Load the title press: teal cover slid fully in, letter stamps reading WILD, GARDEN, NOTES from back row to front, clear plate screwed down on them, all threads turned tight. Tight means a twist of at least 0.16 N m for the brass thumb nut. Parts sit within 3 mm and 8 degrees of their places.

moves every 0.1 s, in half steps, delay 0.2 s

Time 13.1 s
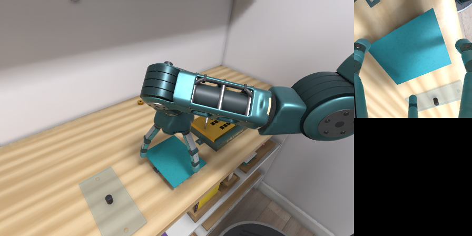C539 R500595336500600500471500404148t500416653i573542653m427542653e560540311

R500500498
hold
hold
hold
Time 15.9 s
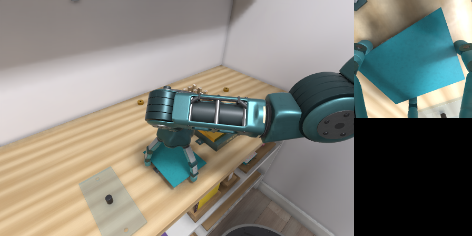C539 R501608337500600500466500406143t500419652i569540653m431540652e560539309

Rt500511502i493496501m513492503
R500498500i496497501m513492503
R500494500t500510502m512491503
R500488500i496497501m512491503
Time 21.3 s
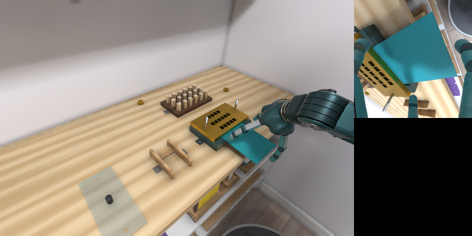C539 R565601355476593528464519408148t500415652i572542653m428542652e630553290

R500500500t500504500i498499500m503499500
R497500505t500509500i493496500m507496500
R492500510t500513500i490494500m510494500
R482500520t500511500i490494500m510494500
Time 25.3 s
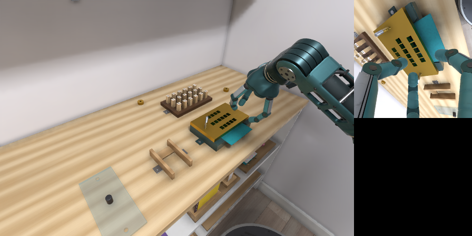C539 R554582370476593529463519409042t500480653i543525653m483510653e611556301

R506502509i489494500 B538498441
Ri489494500 B536498443
Ri489494500 B530499452
Ri489494500 B521499467
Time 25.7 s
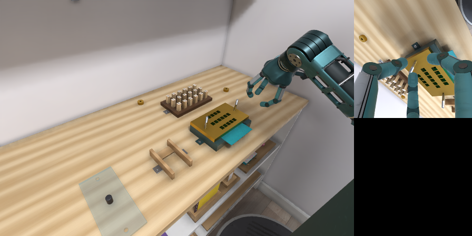C539 R576582391481593532448519416032t500480653i530517653m483510653e619556312

Rt500503499i498499499m503498499 B510500486
R495498495t500500499i498499500m499500500 B502500500
Ri498499500m500500499 B499500511
Rt500498500i496498500m499501500 B499500519
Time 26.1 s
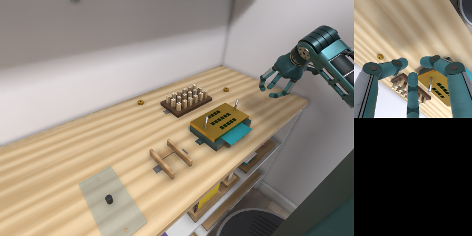C539 R588582400484593533442518421024t500482652i521512652m484509652e625556319

B500500528
R500500502 B500500536
B500500544
B500500552
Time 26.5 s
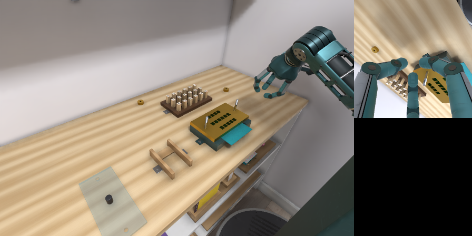C539 R581582397482593533447519417023t500480652i518510652m484510652e624556319

R498500498 B500500559
B500500565
B501500571
R500500500 B501500576
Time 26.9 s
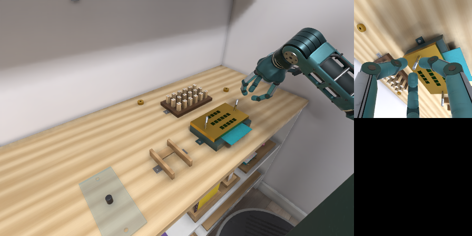C539 R568582392478593530459519411023t500480652i517510652m483510652e622556320

B501500580
B500500582
B500500584
B501500587
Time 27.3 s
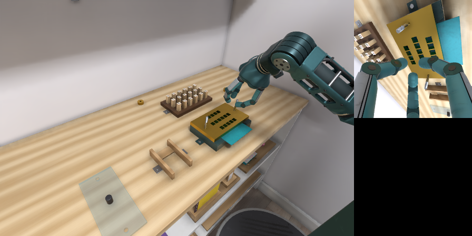C539 R548582379471593524482519404023t500480652i517510652m483510652e618556322

B501500587
B501500587
B500500585
B501500582
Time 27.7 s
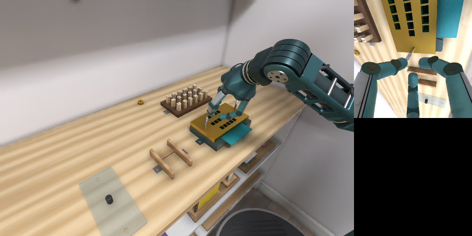C539 R533582362467593517503519402023t500480652i517510652m483510652e613556323

B501500579
B501500575
B500500571
B500500566
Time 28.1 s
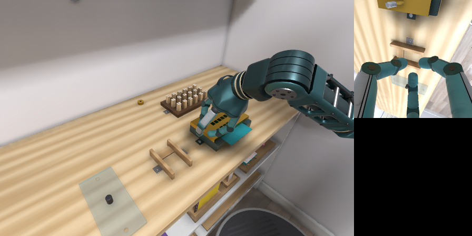C539 R520582339463593507529519406023t500480652i517510652m483510652e608556322

B500500559
B500500553
B501500545
R500500502 B501500537
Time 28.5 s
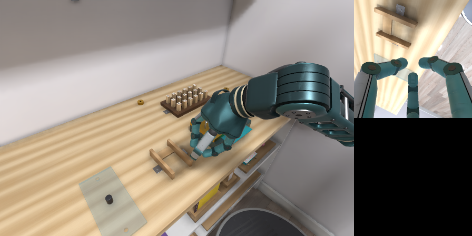C539 R515582321463593501546519413023t500480652i517510652m483510652e604556321

B500500528
B500500520
B500500512
R500500502
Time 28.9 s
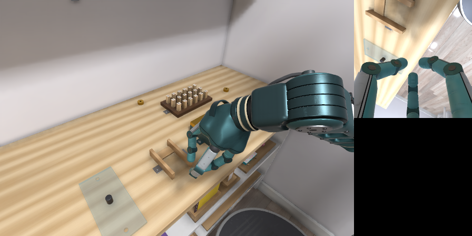C539 R514582312463593497554519418023t500480652i517510652m483510652e603556320

hold
hold
hold
hold
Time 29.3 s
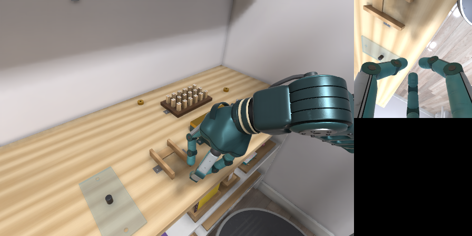C539 R514582311463593496555519419023t500480652i517510652m483510652e602556320

R503500514498508500500
R505500536496518499500
R508502568493534497500
R512502596491548498500
R516502615489558498500
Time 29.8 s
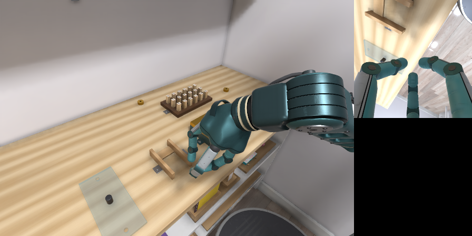C539 R514582314463593497551517415023t500480652i517510652m483510652e603556320

R515502623489564496500
R516502627489566496500
R517502629489568496500
R517504629489568496500
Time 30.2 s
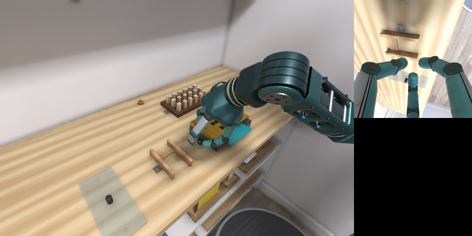C539 R517582336465594503515509402023t500480652i517510652m483510652e601556319

R515502630489566494500
R515502632489566494500
R515502630489566496500
R517502629489568496500
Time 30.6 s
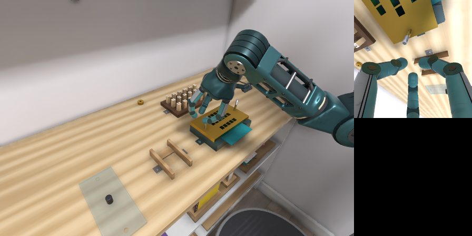C539 R520583360469595509473501404023t500480652i517510652m483510652e590555323

R517502629489566494500
R515502630489566494500
R514506628489566496500
R515522620491560496500
